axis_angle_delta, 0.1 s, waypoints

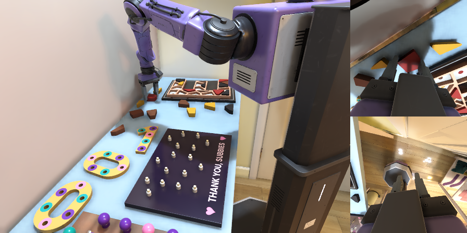R 353 -349 143, 0 0 -100, -21 -98 0, 33. L 565 329 25, 0 0 -100, 21 -98 0, 55. Base. Camera -458 569 473, 82 -29 -49, -37 -93 -6

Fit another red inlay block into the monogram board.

right position: 0.0 0.0 0.0; rotation: 0.99 -0.16 0.00 0.3
left position: 0.0 -0.1 2.1; rotation: 0.84 -0.34 0.42 0.3; gripper: 4.5
base: 0.0 0.0 -0.1
